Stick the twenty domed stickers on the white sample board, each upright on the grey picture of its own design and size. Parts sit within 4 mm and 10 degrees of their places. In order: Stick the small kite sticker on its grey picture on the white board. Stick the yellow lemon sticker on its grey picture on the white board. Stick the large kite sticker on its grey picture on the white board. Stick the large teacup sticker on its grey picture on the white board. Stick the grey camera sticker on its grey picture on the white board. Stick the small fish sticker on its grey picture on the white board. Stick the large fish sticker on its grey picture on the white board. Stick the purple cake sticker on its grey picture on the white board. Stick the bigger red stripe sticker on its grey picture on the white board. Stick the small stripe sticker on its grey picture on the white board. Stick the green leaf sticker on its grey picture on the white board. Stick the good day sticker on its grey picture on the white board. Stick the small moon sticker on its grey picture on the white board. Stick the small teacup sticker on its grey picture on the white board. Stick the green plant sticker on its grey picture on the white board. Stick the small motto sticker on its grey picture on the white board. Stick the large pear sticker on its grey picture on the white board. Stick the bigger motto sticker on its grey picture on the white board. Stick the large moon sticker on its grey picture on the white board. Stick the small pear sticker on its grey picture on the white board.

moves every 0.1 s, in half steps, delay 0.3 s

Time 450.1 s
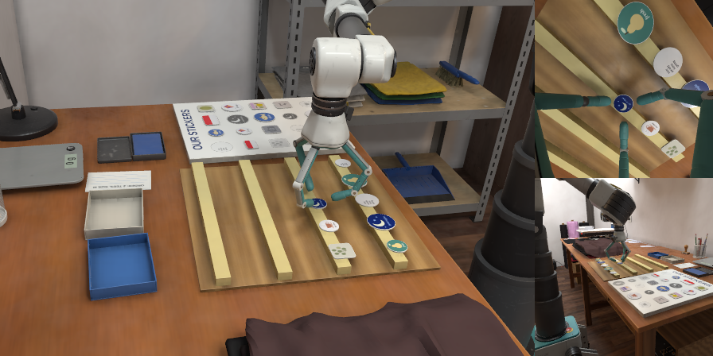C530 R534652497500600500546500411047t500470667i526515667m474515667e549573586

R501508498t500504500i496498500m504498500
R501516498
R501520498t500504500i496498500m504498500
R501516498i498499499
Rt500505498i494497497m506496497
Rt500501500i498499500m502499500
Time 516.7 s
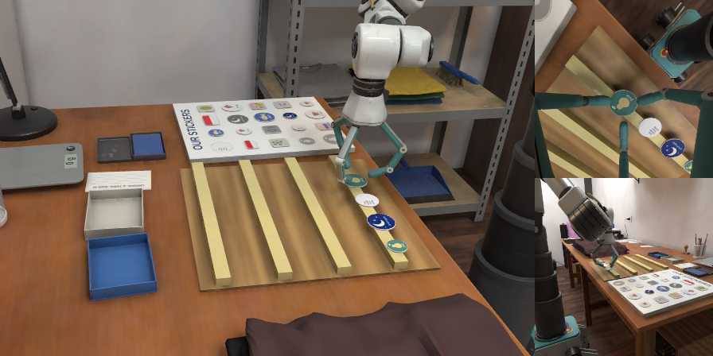C530 R554652521500600500546500411048t500470668i526515667m474515667e574584609

hold
R503508500
R502516501
R502520501
R500516500
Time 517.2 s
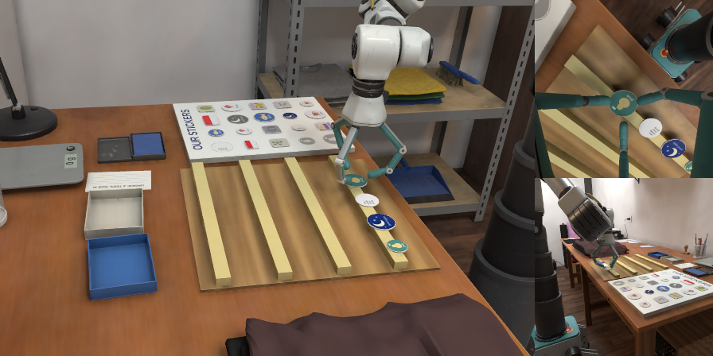C530 R554652521500600500546500411048t500470668i526515667m474515667e574584609

hold
hold
hold
Rt500501500
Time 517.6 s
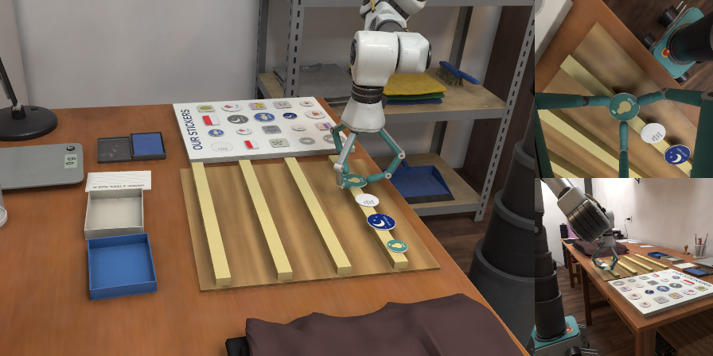C530 R554655521500600500546500411048t500470667i526515667m474515667e575584609

Rt500505498i495497498m505497498
hold
Rm505497499
Ri495497499
Rt500503499i494497498m505498498
Ri493496498m506497498
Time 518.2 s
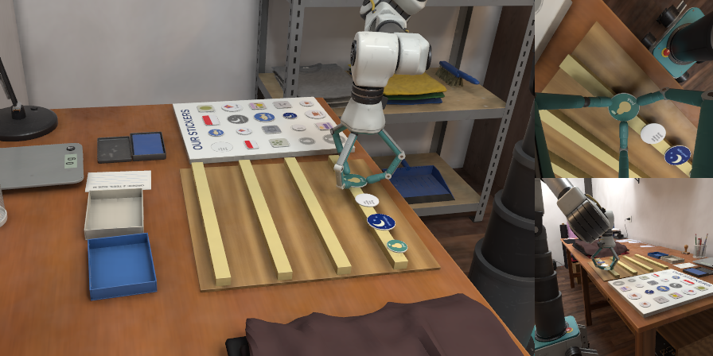C530 R554656521500600500546500411044t500473666i526515667m475514667e575584609

Rt500504498i492496497
Rt500505498i491495497m507496497
Rt500506498m508496497
Ri490495496m509495496
Rt500507497i489494496m510495496
hold
R503496500t500508497i487493495m512494495
R503492500t500509496
R502486504500498500500
R501476508
R499468523
R496464541502498501500
R493468570
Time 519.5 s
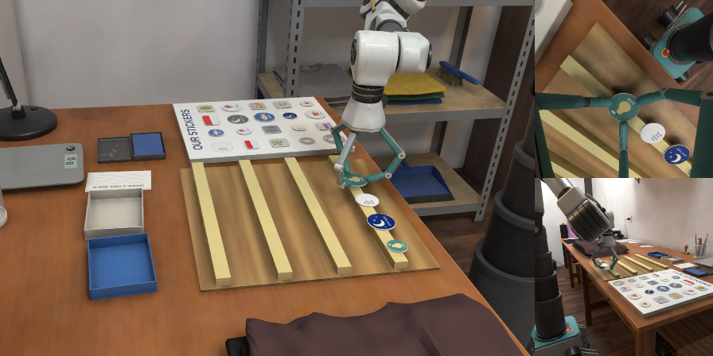C530 R554655521500600500546500411044t500473666i526515667m475514667e575584610

R492476593500498500500
R491484604500498500500
R493492604m512493494
R492494600500498500500i486492493
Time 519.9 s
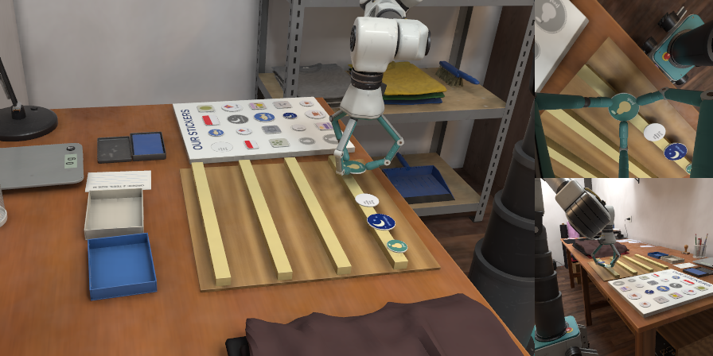C530 R553650527500600500548500412044t500473666i526515667m475514667e575579616

R491498597500498500500
R490498599
R491504597500498500500
R491516594500498500500
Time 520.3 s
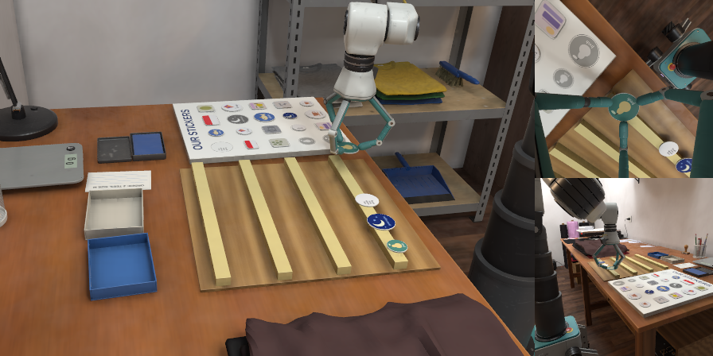C530 R551648543500600500548500412044t500473666i526515667m475514667e580565631

R493528586
R494536566502498501500
R498536543502498501500
R500530521
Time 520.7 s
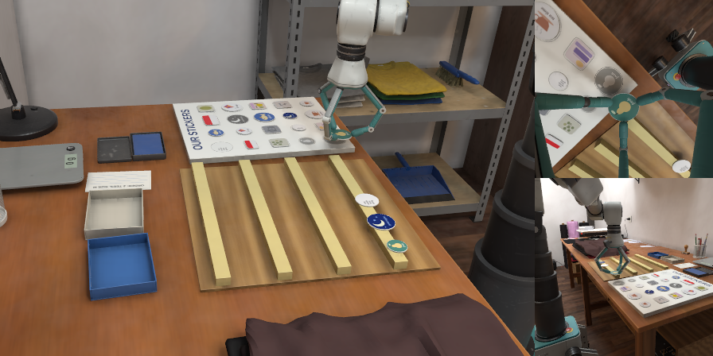C530 R549649562500600500549500413044t500473666i526515667m475514667e585549641

R501520508500498500500
R502512501
hold
hold
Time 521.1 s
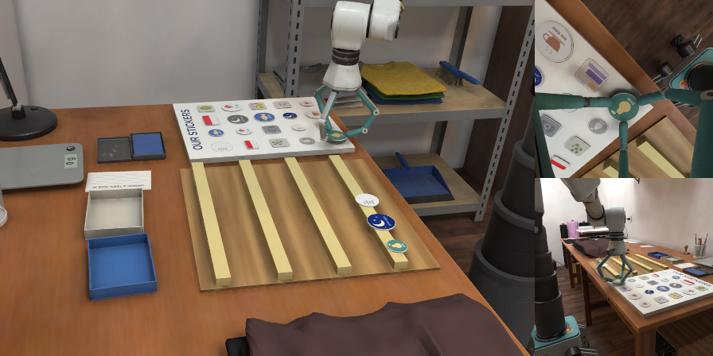C530 R548655571500600500550500414044t500473666i526515667m475514667e588544644

hold
Rt500507497i490494496m510495496
Rt500502499i496498499m503498499
Rt500499500i501500500m499500500
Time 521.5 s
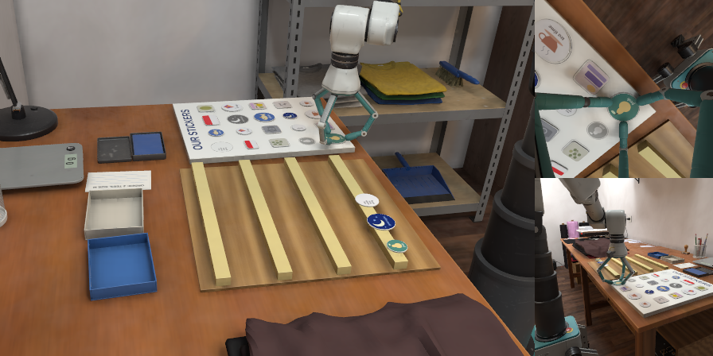C530 R548657572500600500551500414044t500473666i525515667m475514667e588545644

Ri501500501
Ri501501501m499501500
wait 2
R503492497
R502482494
R502466486i500500499
R505454473500502500500t500499501
R508452447m500501501
R513456419t500498501i500500501
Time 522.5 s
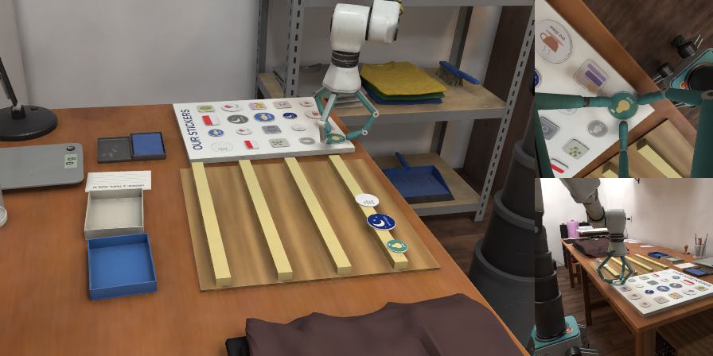C530 R548656571500600500551500414046t500472666i526515668m474514667e588545644

R517470389500502500500i500500501
R519482372
R522492362500504500500
R522496359
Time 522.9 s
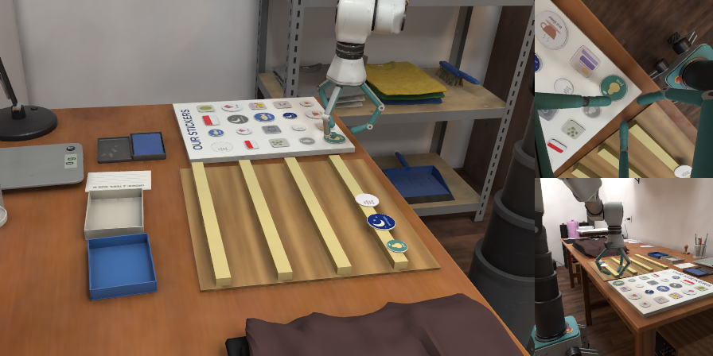C530 R549648562500600500550500413047t500470667i526515667m474515668e586547642

R520496358
R523498357502502501500
R522498356502502501500
R522502359500502500500
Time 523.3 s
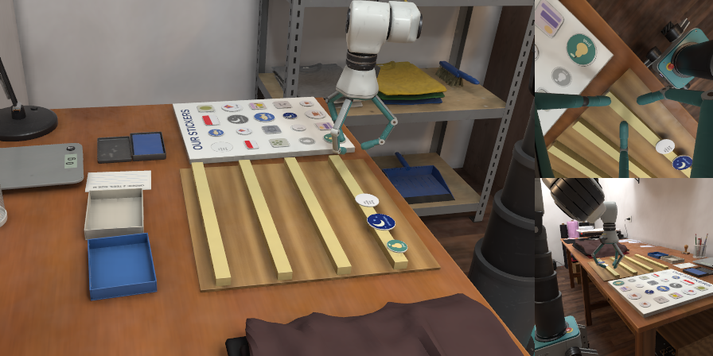C530 R553647539500600500549500413047t500470667i526515668m474515668e580568628

R519508375500502500500
R517516396
R514520428500502500500
R509522455
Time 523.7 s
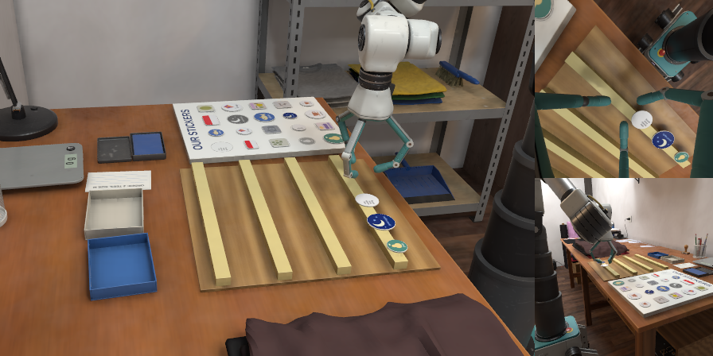C530 R556647518500600500548500412047t500470667i526515668m474515668e573585606

R505518478
hold
R503506497
hold
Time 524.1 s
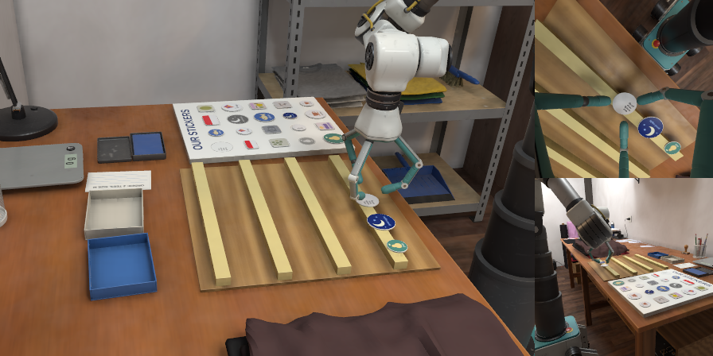C530 R558651503500600501547500412047t500470667i526515668m474515668e571592592

hold
hold
hold
R502506501
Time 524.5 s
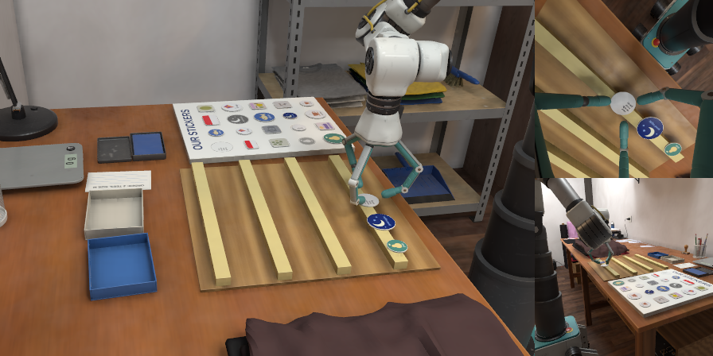C530 R558652502500600500547500412047t500470667i526515668m474515668e571593591

R502514501
R502518501
R503516500
R503510500
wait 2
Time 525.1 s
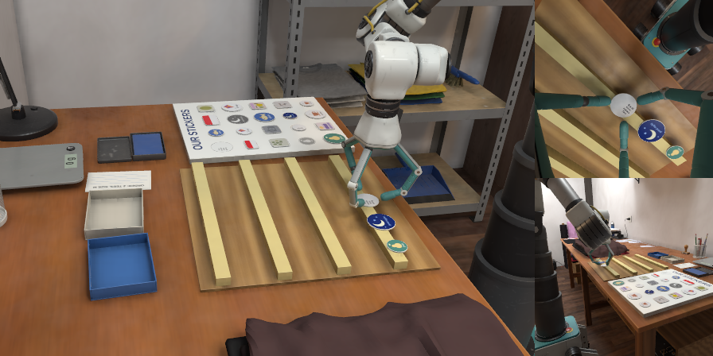C530 R558654502500600500547500412047t500470667i526515668m474515668e572593592

Rt500502501i498499500m502498500
Rt500504501i496498500m504497500
Ri495498500m504497500
Rt500505500i496498500m504498500
Rt500501499i498499499m502499499
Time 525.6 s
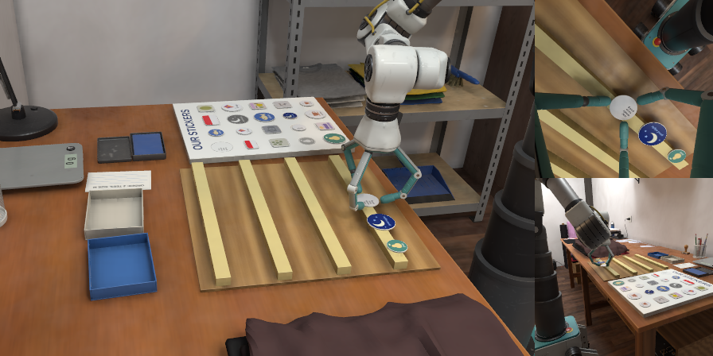C530 R558656503500600500547500412047t500470667i526515668m475515668e572593592

Rt500504498i495497498m505497498
hold
Rt500503499i494497498m506497498
hold
Rt500504498m507497497
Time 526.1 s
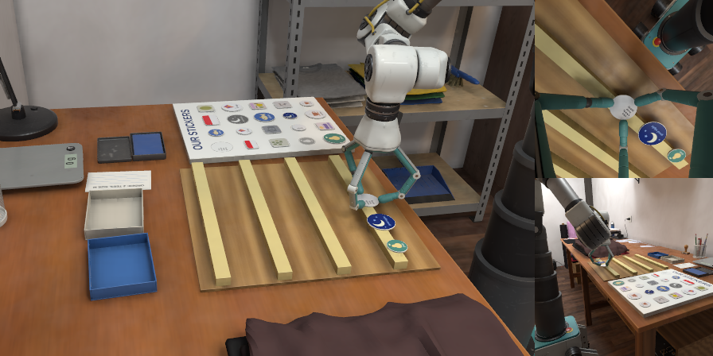C530 R558655503500600500547500412038t500476666i523513667m477512667e572593592

Rt500505498i493496497m508496497
Ri492496497
Rt500506497i491495496m509495496
hold
Rt500508497i489494495m511494495
hold
Rt500509496i488493494m513494494
R501498498
R501496498t500510496i486492494m514493494
R500490500
R497480503
R488472508
R475466518
R455466532500498500500
R433470546
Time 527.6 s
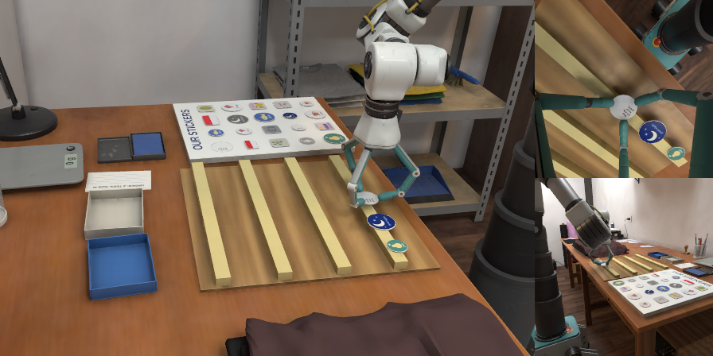C530 R558654503500600500547500412038t500476666i523513667m478513667e572593592

R414478558500498500500
R403488565
R400494570500498500500
R398496571
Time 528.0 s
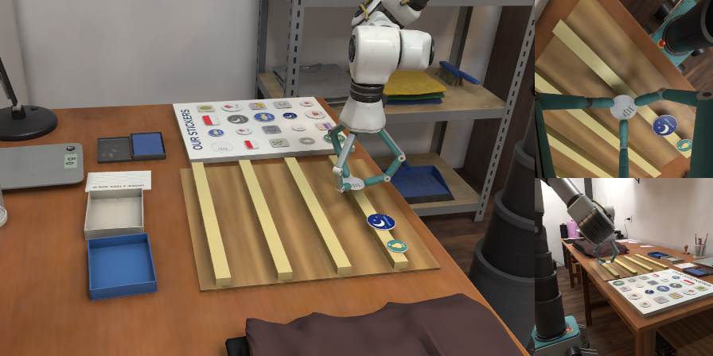C530 R549649509500600500547500412038t500476666i523513668m478513667e569589596

R397496573500498503500
R395496571500498503500
R398498571
R397496570
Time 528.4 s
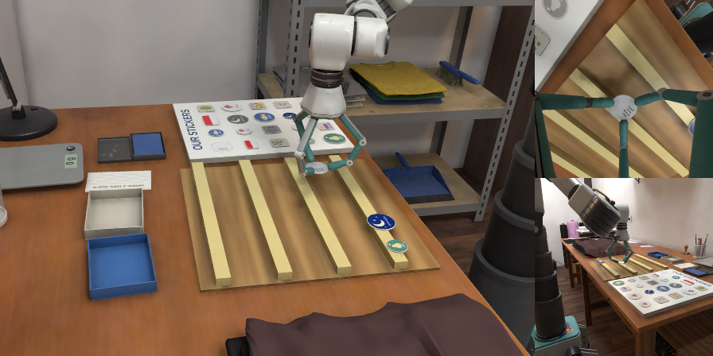C530 R532648521501600500548500412038t500476666i523513668m478513667e566581604

R397496570500498500500
R398496571
R398498571i485493493m513492494
R398502571
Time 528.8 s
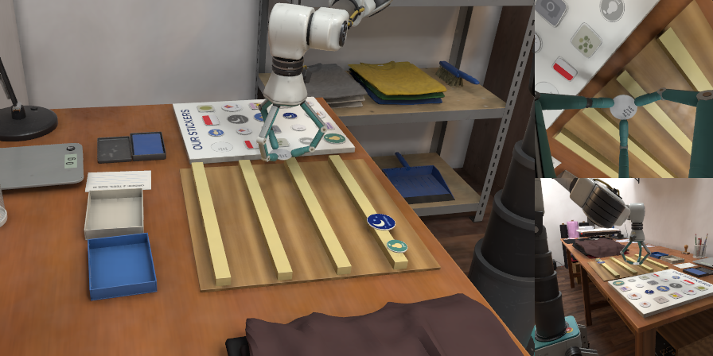C530 R514648533500600500549500413038t500476666i523513668m478513667e563574609

R402510567500498503500
R413522560
R434532547
R457536532502498501500
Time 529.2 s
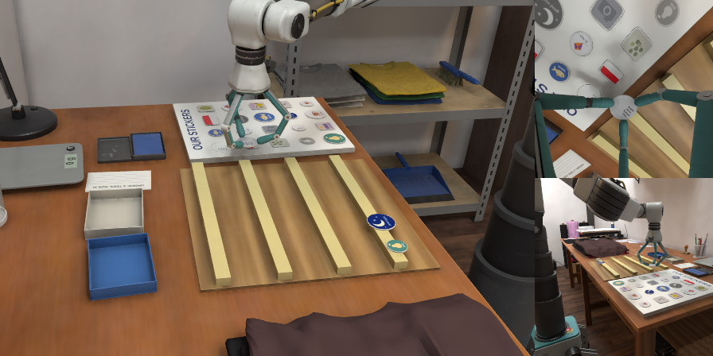C530 R496648545501600500550500413038t500476666i522513667m477512667e560569610

R477532518
R491524508
R497514500
R501508498
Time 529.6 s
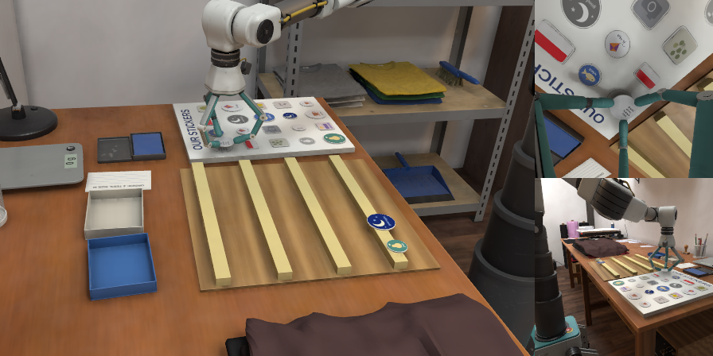C530 R484654553501600500551500414038t500476666i522513667m477512667e557568608

hold
hold
hold
Rt500505498i493496497m507496497
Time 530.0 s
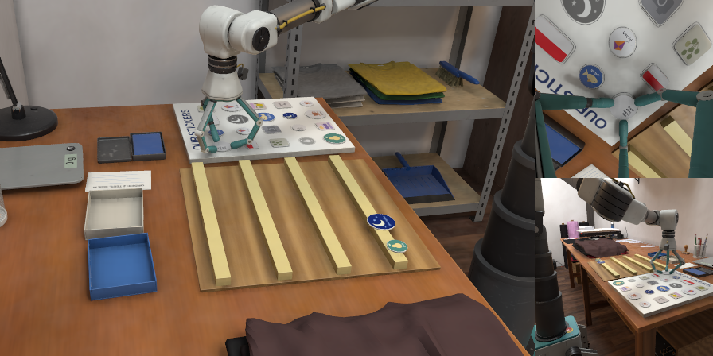C530 R483657553500600500551500414038t500476666i522513667m477512667e557570606

Rt500499500i500500501m501500500
Ri501500500m499500500
Rt500498500i502501500m498501500
Rt500497500i503502500
Rt500496500i503502500m497502500
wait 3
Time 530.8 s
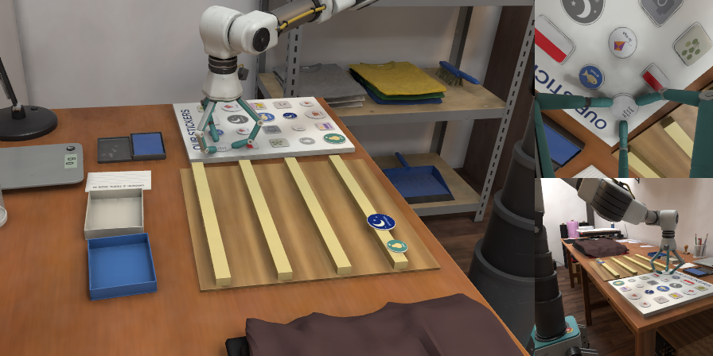C530 R483657554500600500551500414043t500473666i525514667m476513667e557570606

hold
R503490497
R504480495
R511464491
R521454481t500499501
R542452462499502502500m500501500
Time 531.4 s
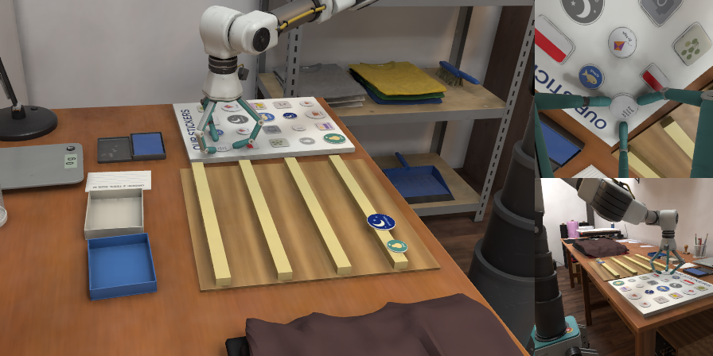C530 R484657553500600500551500414047t500471666i526515667m474514667e557570606

R564456446
R585468427500502500500
R596480416
R604492407
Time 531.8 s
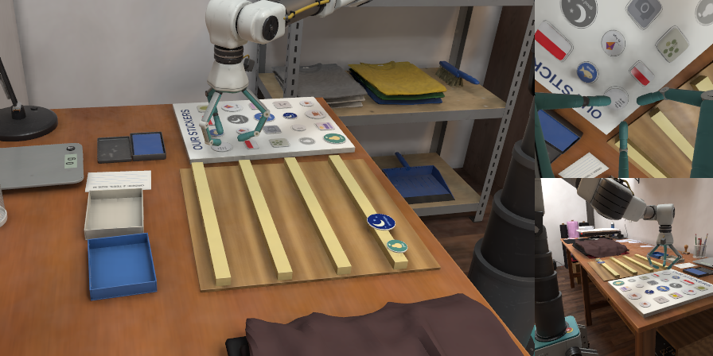C530 R488650549500600500551500414047t500470667i526515667m474515667e558568608

R605496406501502498500
R605498406
R607498404498502499500
R608498406498502499500
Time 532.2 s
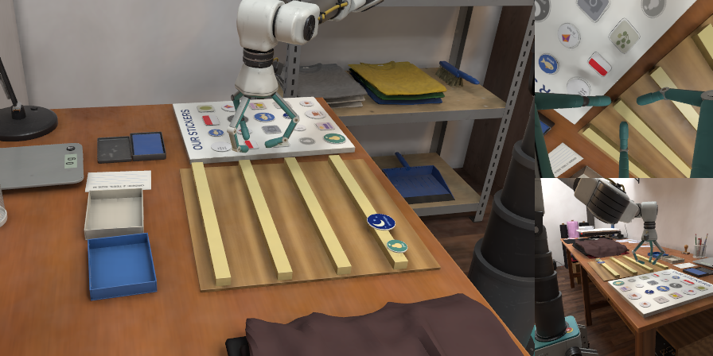C530 R503647536499600500550501413048t500470667i526515667m474515667e560571608

R608498406
R608498406500502500500
R605498406500502500500
R605498406
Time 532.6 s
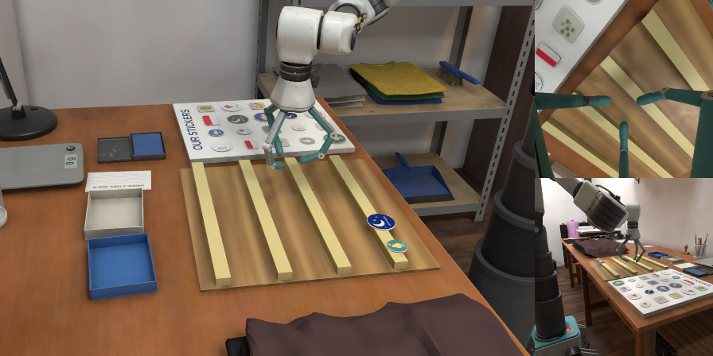C530 R519647522500600500549500413048t500470667i526515667m474515667e561577603

R605500406
R605500406500502500500e509538427
R604502407e494522430
R595508418500502500500e493516434
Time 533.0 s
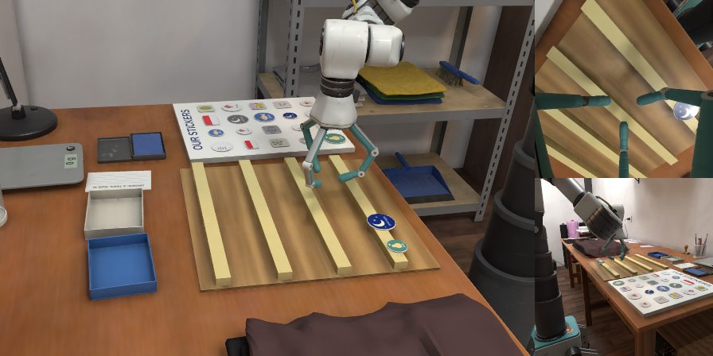C530 R539647504500600500548500412048t500470667i526515667m474515667e563585593

R579514431
R557522451
R536522470
R519518484
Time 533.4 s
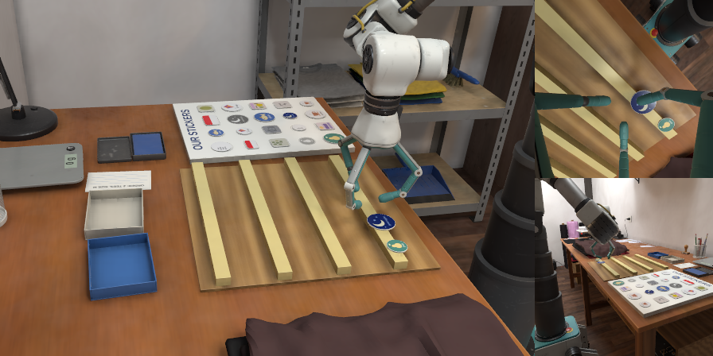C530 R556648489499600500547501412048t500470667i526515667m474515667e563591580

R508512494
hold
hold
hold
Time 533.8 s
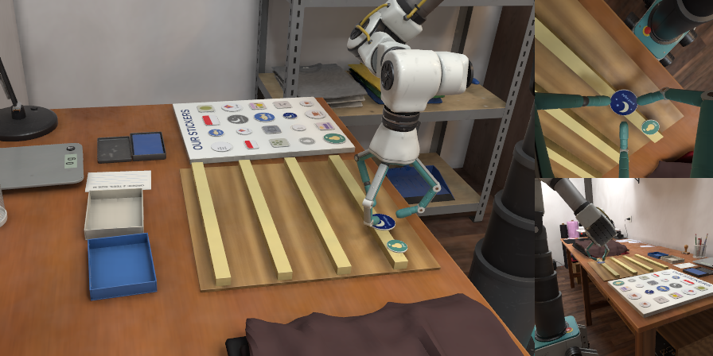C530 R562652484500600500547500412048t500470667i526515667m474515667e565594574

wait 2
R502506501
R502516501
R502520501
R501516498500502500500
R501510498
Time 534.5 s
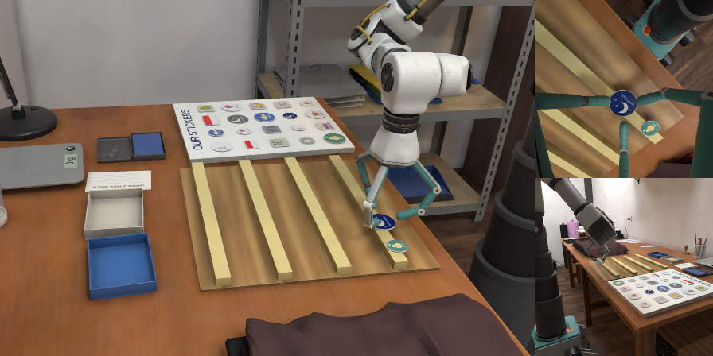C530 R562652484500600500547500412048t500470667i526515667m474515667e565594574

hold
hold
Rm502499500
Rt500502499i498498499m503498499
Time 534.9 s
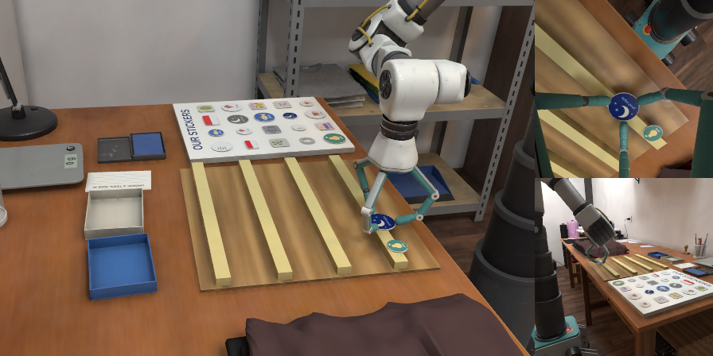C530 R562655484500600500546500411048t500470667i526515667m474515667e566594574

Rt500505498i495497498m505497498
hold
Ri495497499
Rm504498499
Rt500503499i494497498m505497498
Rt500504499i493496498m506497498
hold
Rt500506498i491495497m507496497
Rm508496497
Rt500507497i490494496m509495496
hold
R503498500t500509496i488493495m511494495
R503496500
R502488501t500510496i487493494m512493494
R499480504500498500500
R491472514
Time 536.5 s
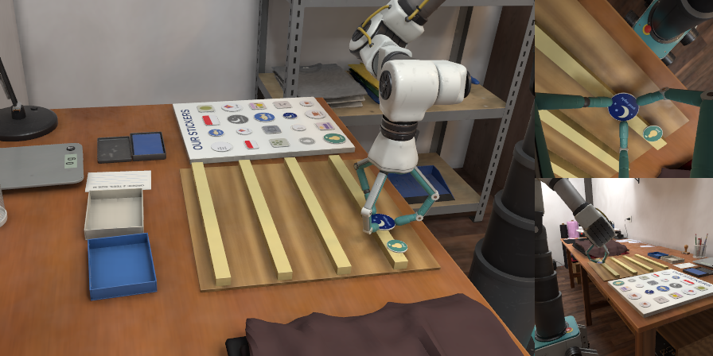C530 R562656484500600500546500411044t500472666i525515667m476514666e566594574

R482466527
R469466547
R456470568
R444480589
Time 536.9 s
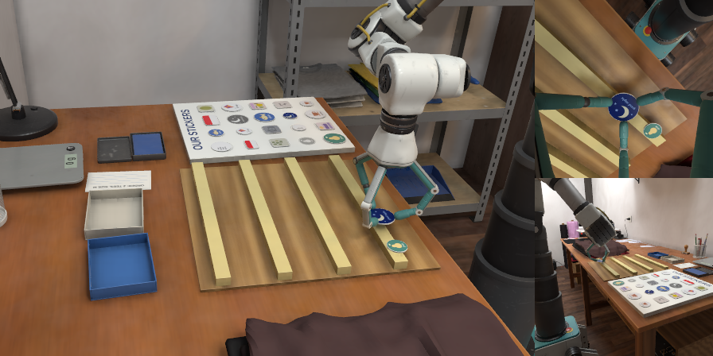C530 R561653486500600500547500412044t500473666i525515667m476514666e565594575

R435488602500498500500
R430494608
R427496611
R427498611
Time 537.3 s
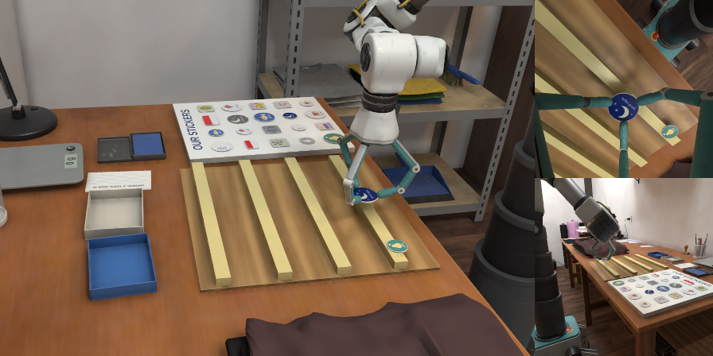C530 R553648497500600500547500412044t500473666i525515667m476514666e563589585

R427498611502498501500
R426498613
R426496613
R429498613
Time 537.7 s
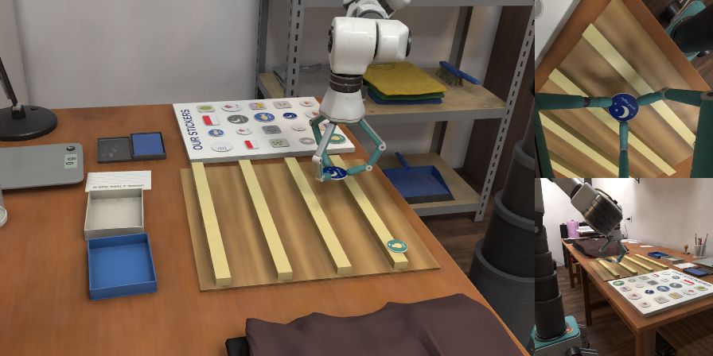C530 R540648516500600500548500412044t500473666i525515667m476514666e564580603

R427496611
R427498611
R427496611500498500500
R427496611
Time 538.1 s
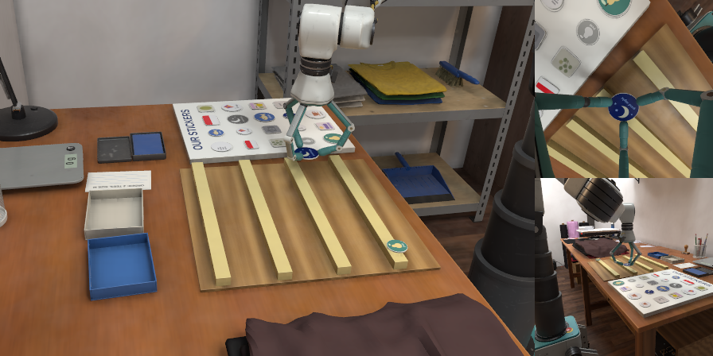C530 R528648536500600500549500413044t500473666i525515667m476514666e566570617

R427496611
R427496611
R427498611
R427498611502498501500
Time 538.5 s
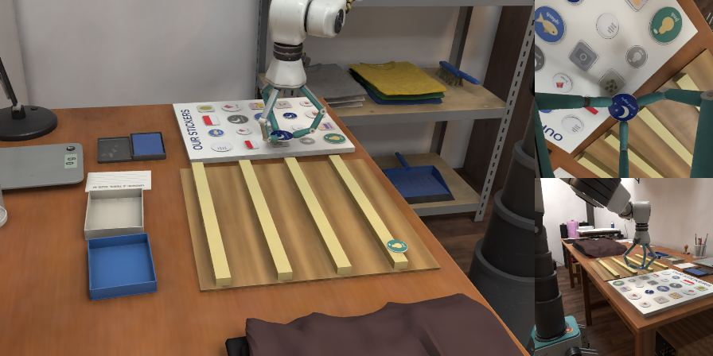C530 R515648555500600500549500413044t500473666i525515667m476514666e569560626

R426500613
R432508605
R441522594
R456532570
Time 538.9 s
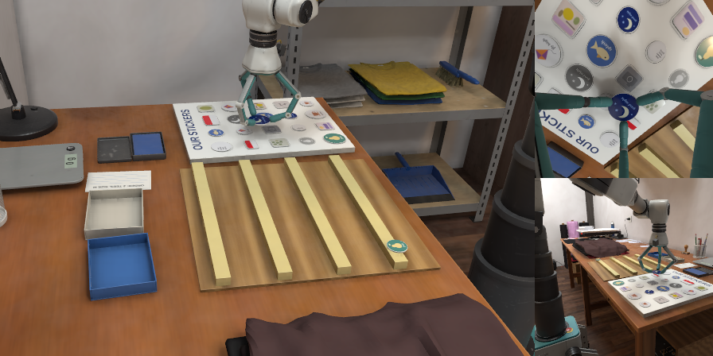C530 R502648574501600500550500413044t500473666i525515667m476514666e571554631

R473536545502498501500
R485532524
R494524510
R500514503
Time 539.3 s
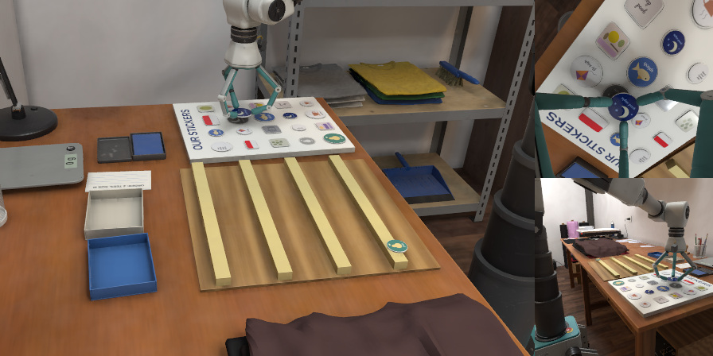C530 R492652589501600500550500413044t500473666i525515667m476514666e570553631

R501508498
hold
hold
R503498500
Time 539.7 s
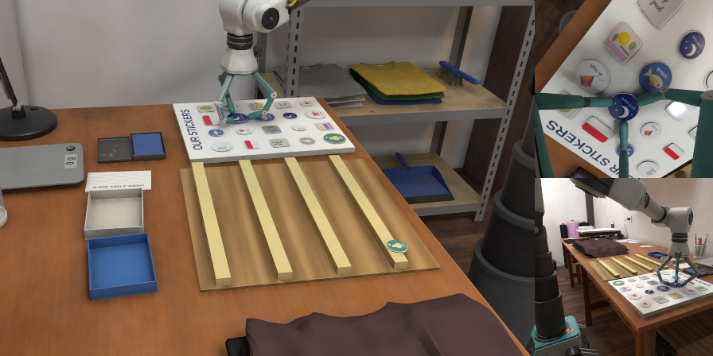C530 R490657592500600500551500414044t500473666i525515667m476514666e569555629

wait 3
Rt500507497i490494496m509495496
Rt500502499i497498499m503498499
Rt500499500i501500500m499500500
Ri501500501
hold
hold
R503490497
R504480495
R509464486i499500499
R515454476t500499501m499501501
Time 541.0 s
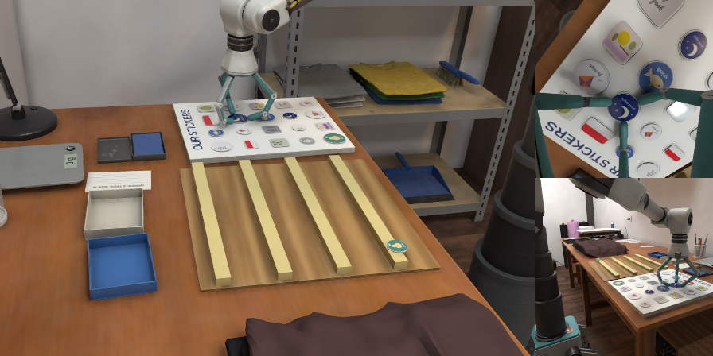C530 R490657592500600501551501414045t500472666i526515667m475514666e569555629

R530452452i500501500
R544456430498502499500t500498502i501500501
R557468407t500499501
R565480395
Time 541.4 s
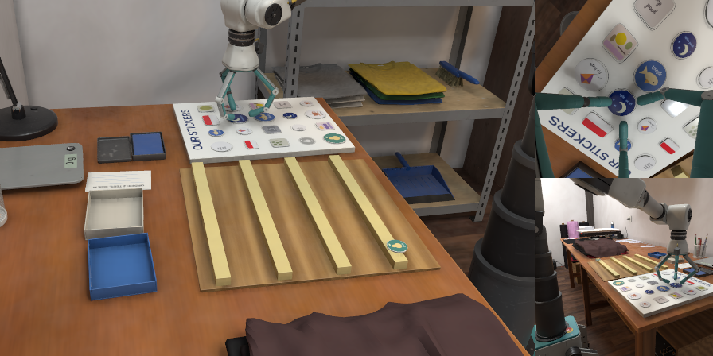C530 R491653590500600501551501414045t500472666i526515667m475514666e570553630

R570492386500502500500e493518486
R569496383
R569496383
R571498382
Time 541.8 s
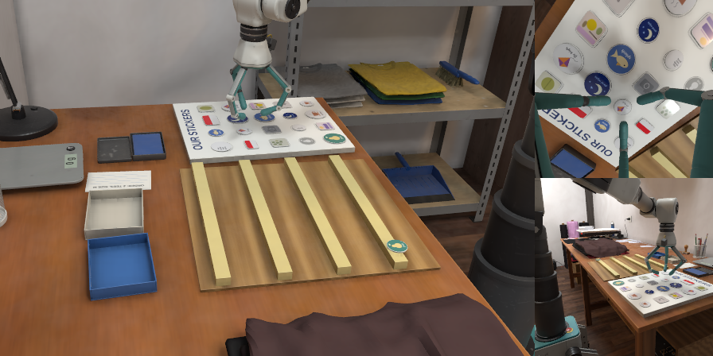C530 R499647577500600500550500413048t500470668i527515668m474515667e570553631

R572498383
R572498383
R571498385500502500500
R571498385
